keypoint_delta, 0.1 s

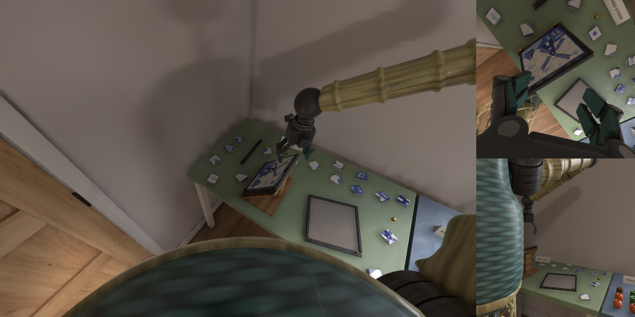R 207 567 484, 1 100 0, 99 -1 11, 92. Camera 883, 0 77 64, 100 0 0

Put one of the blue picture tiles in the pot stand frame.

R521513510528500507471501493
